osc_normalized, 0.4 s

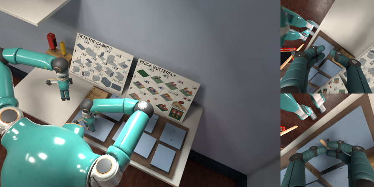R 307 27 66, 1 0 -100, 53 85 0, 0, tips 0 -9 129, 12 7 131, -12 4 130. L 334 180 248, -4 0 -100, 83 56 -3, 13, tips 0 16 146, 12 -14 146, -12 -14 147. Base. Camera -193 -351 1284, 58 14 -80, 41 -90 13

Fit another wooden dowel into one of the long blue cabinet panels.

[0.000, 0.000, 0.000, 0.000, 0.000, 0.000, 1.00, 0.000, 0.000, 0.000, 0.000, 0.000, 0.000, 0.000, 0.000, 0.000, 0.183, -0.066, 0.130, 0.011, -0.022, 0.783, 0.80, 0.000, 0.000, 0.000, 0.000, 0.000, 0.000, 0.000, 0.000, 0.000, 0.000, 0.000, 0.000]
